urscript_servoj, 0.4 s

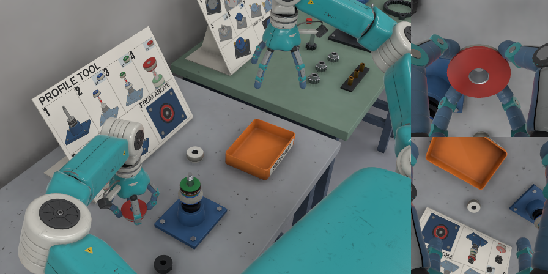R joints 90 74 -53 90 -75 115 132, 456 -357 296, 0 0 -100, 0 100 0, 126, tips 0 -73 123, 72 0 123, 0 72 123, -72 0 123. L joints 102 30 -91 75 -73 78 126, 511 57 97, -1 0 -100, 44 90 -1, 52, tips 0 32 123, 33 0 123, 0 -33 123, -33 0 123. Torso joints 410. Base. Camera -130 463 950, 54 -53 -65, -70 -71 0
servoj([1.5776, 1.2840, -0.9240, 1.5689, -1.3148, 2.0113, 2.2956]) # right
rq_move(0) # right
set_thumb([0.000, -0.073, 0.123]) # right
set_index([0.072, 0.000, 0.123]) # right
set_middle([0.000, 0.072, 0.123]) # right
set_ring([-0.072, 0.000, 0.123]) # right
servoj([1.7770, 0.5238, -1.5886, 1.3083, -1.2695, 1.3678, 2.2000]) # left
rq_move(150) # left
set_thumb([0.000, 0.032, 0.123]) # left
set_index([0.033, 0.000, 0.123]) # left
set_middle([0.000, -0.033, 0.123]) # left
set_ring([-0.033, 0.000, 0.123]) # left
set_torso([0.410])
set_base([0.000, 0.000, 0.0000])

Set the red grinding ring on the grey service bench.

servoj([1.5774, 1.2851, -0.9237, 1.5707, -1.3143, 2.0112, 2.2963]) # right
servoj([1.6638, 0.5017, -1.6467, 1.2979, -1.3526, 1.2586, 2.1893]) # left
rq_move(180) # left
set_thumb([0.000, 0.023, 0.120]) # left
set_index([0.018, 0.000, 0.118]) # left
set_middle([0.000, -0.018, 0.118]) # left
set_ring([-0.017, 0.000, 0.118]) # left
set_base([0.000, 0.000, -0.0004])
